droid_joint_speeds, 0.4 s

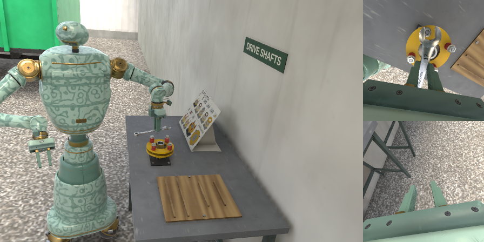R joints 36 54 -65 126 31 -82 -86, 456 -219 76, 71 4 -70, 5 -100 0, 33. L joints 51 63 -41 113 115 -126 -3, 435 352 182, 10 2 -99, 99 5 10, 18. Torso joints 379. Base. Camera 1786 -248 890, -80 44 -40, 44 89 10

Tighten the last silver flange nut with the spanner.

[0.00, 0.00, 0.00, 0.01, 0.01, -0.01, 0.00, 0.70, 0.46, -0.43, -0.34, -0.88, -0.30, -0.17, 1.50, 1.00, -0.003, 0.000, 0.000, 0.000]
